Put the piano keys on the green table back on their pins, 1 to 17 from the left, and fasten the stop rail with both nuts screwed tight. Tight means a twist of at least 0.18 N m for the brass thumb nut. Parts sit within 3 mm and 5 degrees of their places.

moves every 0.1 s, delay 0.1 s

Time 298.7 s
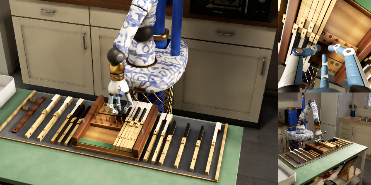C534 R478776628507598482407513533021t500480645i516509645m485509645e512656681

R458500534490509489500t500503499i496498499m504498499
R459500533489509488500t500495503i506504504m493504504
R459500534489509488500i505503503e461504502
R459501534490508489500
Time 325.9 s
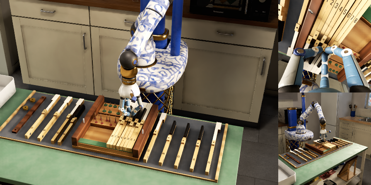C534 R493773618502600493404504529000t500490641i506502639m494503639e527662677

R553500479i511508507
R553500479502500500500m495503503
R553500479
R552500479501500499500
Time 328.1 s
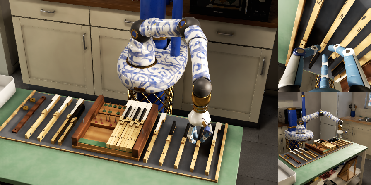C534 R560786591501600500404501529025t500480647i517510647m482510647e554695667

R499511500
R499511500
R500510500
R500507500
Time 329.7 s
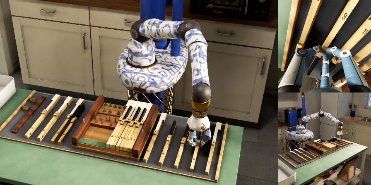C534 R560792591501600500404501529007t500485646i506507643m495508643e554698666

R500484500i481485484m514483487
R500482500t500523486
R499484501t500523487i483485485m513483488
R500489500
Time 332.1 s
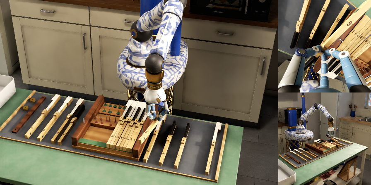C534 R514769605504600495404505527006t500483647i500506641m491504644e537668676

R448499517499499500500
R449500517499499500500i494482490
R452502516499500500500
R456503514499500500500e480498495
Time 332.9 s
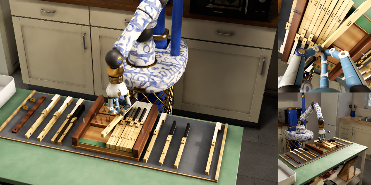C534 R476772617505600492404507526006t500483647i500506641m491504645e517664672

R496505501
Ri497480491
hold
hold
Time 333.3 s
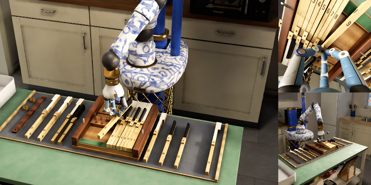C534 R474774618505600492404507526006t500483647i500505641m491504645e517664671

Ri498481492m508486492
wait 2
R500496500
R500492500499498501500
R500491500498494502500t500526484i499481493
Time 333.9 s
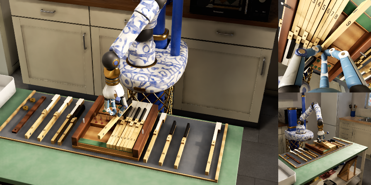C534 R474773618505600492404507526006t500483647i500506641m491504645e517663672

R500493500498489504500
R500497499498487505500
R500500499498488505500
R499505499
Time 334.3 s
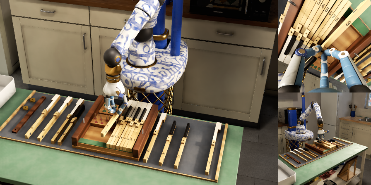C534 R474771617501599489401502511005t500483647i500506641m491504645e517661675

R499507499
Ri500481493m509485491
R501501500
Rt499527483
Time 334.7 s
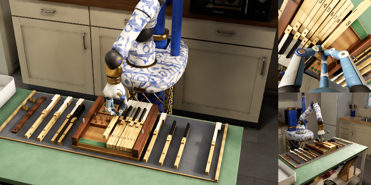C534 R474773617500599489400501508005t500483647i500506641m491504645e517662674

R500500500
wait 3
R500500500
R500501501499500500500
R500502501498500501500t499528483i501481494m510485491
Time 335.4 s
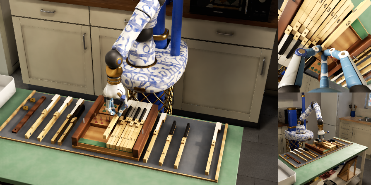C534 R474773617500599489400501508005t500483647i500506641m491504645e517662674

R500503501
R500504501t499528483
R500504500t499527483
R500504500
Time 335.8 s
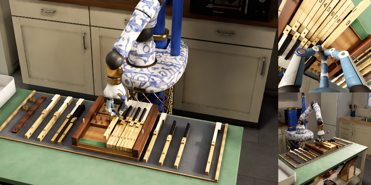C534 R474775617499599487400500508005t500483647i500506641m492504645e517662674

R500505500
R500505500
R500505500t499527483i502482494
R500504500
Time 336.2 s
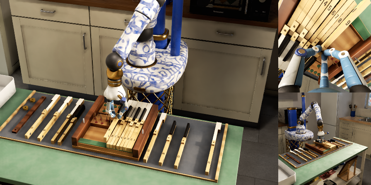C534 R474777617499599487400500508005t500483647i501506641m492504645e516663673

R499504500
R500505500t499527483i501481494m509484490
R500505500t499528482m510484490
R500505500
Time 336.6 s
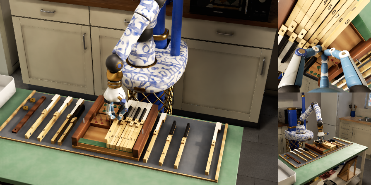C534 R474778617499599487400500508005t500483647i501506641m492504645e516664672

R500505500t499528482i500480494
R500505500t499528482
R500505500t499528481i500480493
Rt499528482
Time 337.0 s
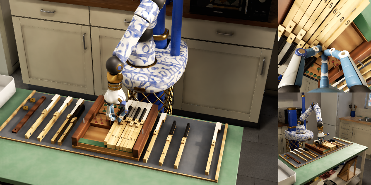C534 R474781617499599487400500508005t500483647i501506641m492504645e516665671

R500501500t499528482
Rt499529482m511483489
Rt499529481
Rt499529481
R500498500t499529481
R500495500t499529481
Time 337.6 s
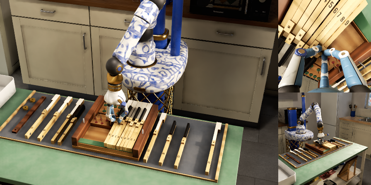C534 R474782617499599487400500508005t500483646i501506641m492504644e515665670

R500492500t499529481
R500491500t499529482
R499491500t499529482
R500492500t499529482
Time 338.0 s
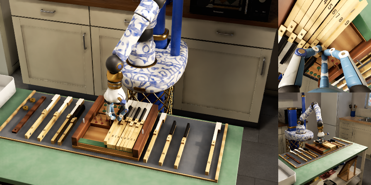C534 R474778617499599487400500508005t500483646i501506641m492504644e516663672

R500492500t499529482
R500491500t499529482
R499491500t499529482
R500492500t499529482
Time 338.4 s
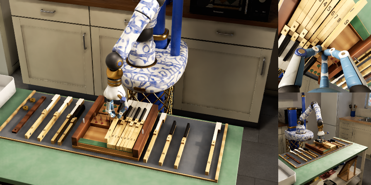C534 R474775617499599487400500508005t500483646i501506641m492504644e516662674

R500494500t499529482
Rt499529482
Rt499529482
Rt499529482
Rt499529482
Rt499529482
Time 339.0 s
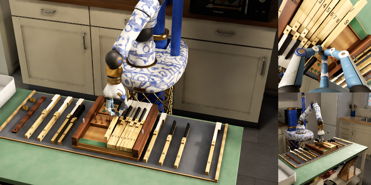C534 R474773617499599487400500508005t500483646i501506641m492504644e516661675

Rt499528482
Rt499528482
Rt499529482
Rt499529482
R500499500t499529482
Rt499529482
Rt499529482
R500499500t499529482
Rt499529482
Rt499529482
Rt499528482
Rt499528482
Rt499529482
R500500501499501501500t499529482
R500500501498502502500t498529482
R501501501498502502500t498529482
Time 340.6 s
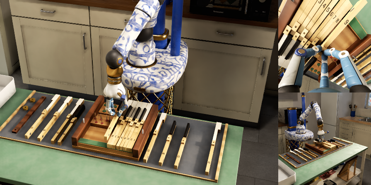C534 R474773617498599486400499509005t500483646i501506641m492504644e517661675

R501501501498502502500t498529482
R501501502498502502500t498529482
R501501501t498528482
R501503500499501501500t498528482
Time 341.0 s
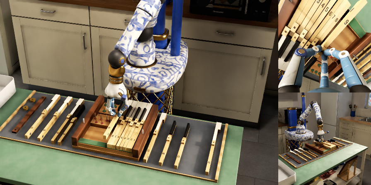C534 R474774618495598483401497512005t500483646i501506641m492504644e518660676

R500505500t498528482
R500505500t498529482
R500505500t498529482
R500505500t498529482
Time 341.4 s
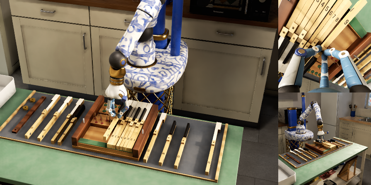C534 R474776617494598483401496512005t500483646i501506641m492504644e518661675

R500506500t498529482e501503496
R500506500t498529482e501504496
R500505500t498529482e500503497
R500505500t498528482e499502497
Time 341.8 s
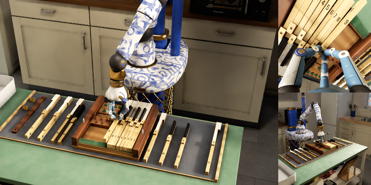C534 R474778617494598483401496512005t500483646i501506641m492504644e518662674

R500505500t498528482e499502497
R500505500t498528482e498502497
R500505500t498529482e498502497
Rt498529482e499502498
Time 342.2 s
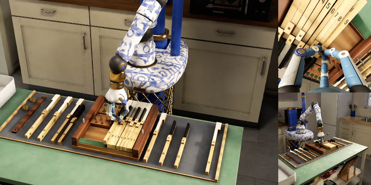C534 R474781617494598483401496512005t500483646i501506641m492504644e518663673

R500501500t498529482
Rt498529482
Rt498529482
Rt499522487i498487495m510491492
Rt500508497i499496499m503495498
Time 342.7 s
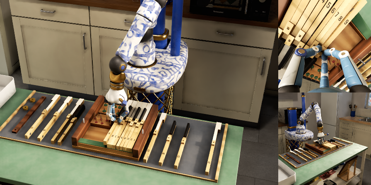C534 R474781617494598483401496512005t500483646i501506641m492504644e518664672

Rt500499500i501500500m499500500
Rt500498500i501500500m499500500
Ri502501500m498500500
Rt500499499m498500499
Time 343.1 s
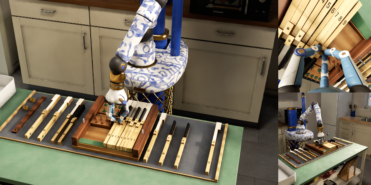C534 R474781617494598483401496512010t500480647i503507642m490506645e518664672

Rt500495500i507503501m494503500
Rt500493500i512504503m492505501
Ri513504503m492505501
Rt500494501i510502503m495503501
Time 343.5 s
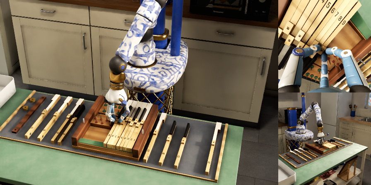C534 R474781618494598483401496512021t500478646i511510644m484509646e518664672

R501499500t500494501i506501502
R499494501t500494502
R496487502t500493502i502501501m499501500
R484481506501501499500t500497501
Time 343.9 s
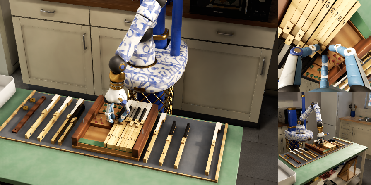C534 R474779618494598483401496512032t500473647i519511646m481511646e518662674

R471480511502502499500t500503500i499499500m502499500
R458487515503502499500t500506499
R451494517503503499500t500506499
R448498518504503498500t500502499i498499499e474507488
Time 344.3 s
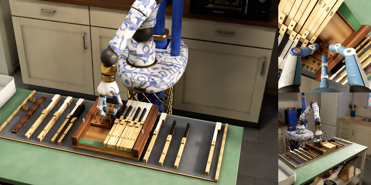C534 R461773623495599486401497514029t500475647i518511646m482511646e510661674

R448499519504504498500t500506498i492495497m508495497e474510487
R448500519504504499500t500500501i500499500m501500500
R447500519504504499500t500505499i495497498m506497498
R447500519504504498500t500499501i504502502m496502502
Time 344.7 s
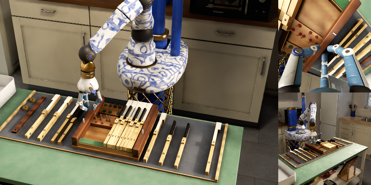C534 R439773630497600491402499520021t500479646i515508645m486508645e498665669

R448500519504504498500t500500501
R449501519504504499500t500499501
R450503519503503499500
R455511517503503499500
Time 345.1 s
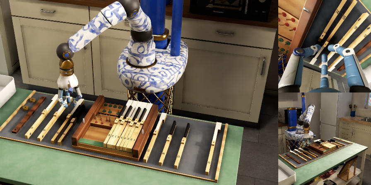C534 R420773637500600497403501525024t500479647i517510646m483510647e487671666

R463520513502503500500e471524491
R477525508502502500500e480523491
R488525504e487518493
R495521502
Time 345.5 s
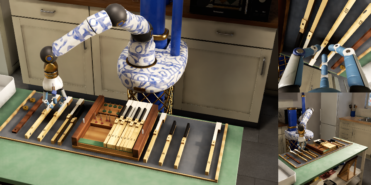C534 R405780643502600500404501528025t500479647i518510647m482510647e474680663

R498514500
R500507500
hold
hold
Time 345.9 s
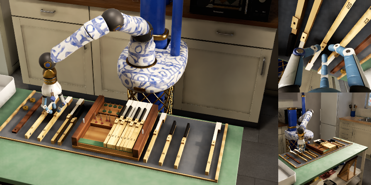C534 R404787643501600501404501528025t500479647i518510647m482510647e471684661

hold
hold
R500503500
R500507500
R500511500
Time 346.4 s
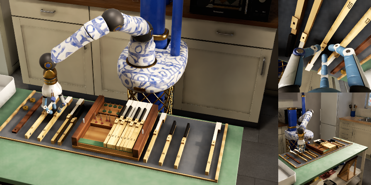C534 R404787643501600501404501528025t500479647i518510647m482510647e471684661

R500512500
R500510500
R500507500
R500504500
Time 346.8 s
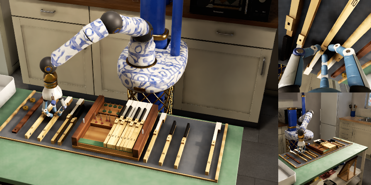C534 R404792643501600501404501528025t500479647i518510647m482510647e470686661

hold
hold
Rt500503500i497499500m503498500
Rt500505500i495498500m505497500
Rt500505500m505497500
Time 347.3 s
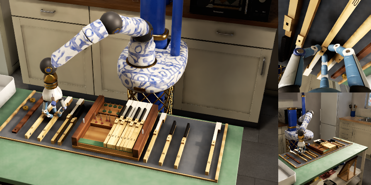C534 R404793643501600501404501528020t500482647i516509647m484509647e470687660

Rt500501500i495497500m505497500
Ri495497499m500500499
Rt500511495i489493494m512493493
Rt500521489i480488486m522487485
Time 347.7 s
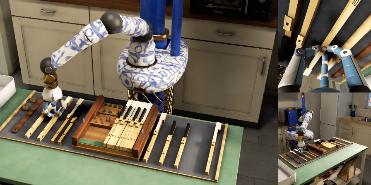C534 R404793643501600501404501528013t500482647i510507646m489508646e470687660

Rt500526485i477484481m526483480
R500499500t500525485i482485484m518484484
R500497500t500525485i483484484m517483485
R500494500t500524486i480485483m520484483
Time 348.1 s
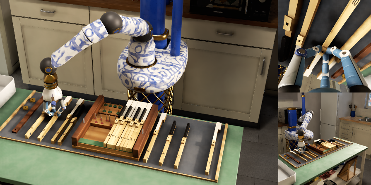C534 R404792643501600501404501528006t500484646i506507644m495507643e470686660

R500489500
R500485500
R500483500
R500483500
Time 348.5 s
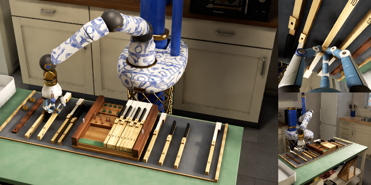C534 R404787643501600500404501528006t500484646i506507644m495507643e471684662

R500488501
R500493500
hold
hold
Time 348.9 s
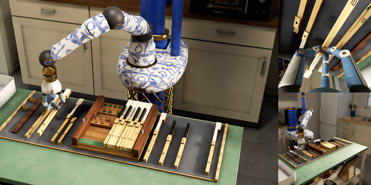C534 R404784643501600501404501528006t500484646i506507644m495507643e472682662

hold
hold
R501492500
R503484500499501500500
R513474497
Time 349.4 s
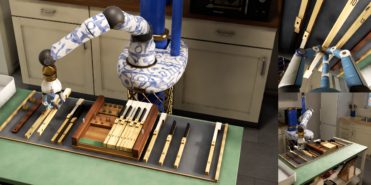C534 R404782643501600500404501529006t500484646i506507644m495507643e472681663

R525469494499500499500
R539472490498500499500e533476507
R548481488
R553491485498500500500
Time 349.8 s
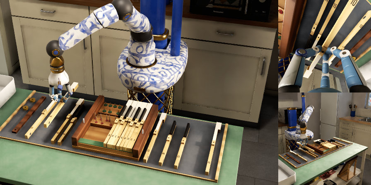C534 R416771640501600498404502529006t500484646i506507644m495507643e481673666

R555496485498500499500
R556499485497500499500
R556500485497500499500
R556500485498501499500e533489511
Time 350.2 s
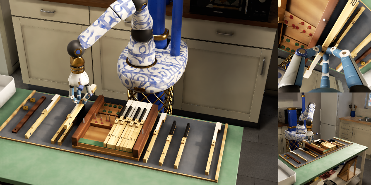C534 R442769633501600494404503529006t500484646i506507644m495507643e500663672

R555500485498501499500e532491510
R552501486498500499500
R548503488498500499500
R540505489
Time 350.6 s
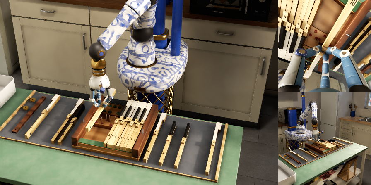C534 R461770628502600491405504530006t500484646i506507644m495507643e510660675

R531506491499500499500
R520508494
R511508498
R505506499
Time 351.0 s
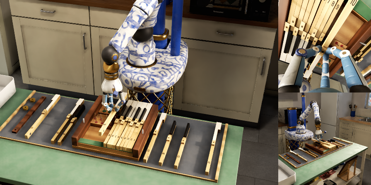C534 R472773625502599490405505530006t500484646i506507644m495507643e516660677

hold
hold
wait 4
R500500501
R500502501
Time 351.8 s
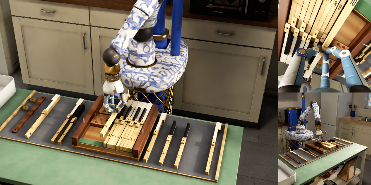C534 R473774625503599490405506530006t500484646i506507644m495507643e516660676

R500504500499500501500
R500505500
R500505500
R500505500
